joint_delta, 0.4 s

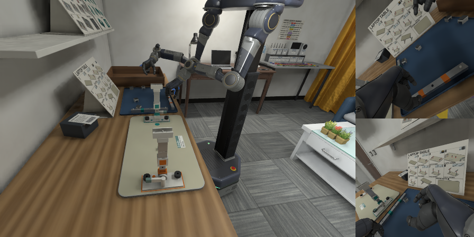R joints 45 21 -8 76 65 -88 -16, 491 -281 983, 1 81 -58, 100 0 1, 24, tips 15 19 124, 15 74 126, 6 43 74, -10 40 66, -21 39 59. L joints -1 25 -71 81 -10 -70 63, 403 -101 862, 1 0 -100, -97 23 -1, 16, tips 15 -25 124, 15 -68 126, 6 -43 75, -10 -40 66, -22 -39 59. Torso joints 709. Base. Camera 827 831 1298, -40 -77 -51, -90 43 5

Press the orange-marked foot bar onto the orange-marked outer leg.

R500500500500500500500499t500500500i500500500m500500500r500500500l500500500 L499494499482493519507499t500500500i500500499m500500500r500500500l500500500
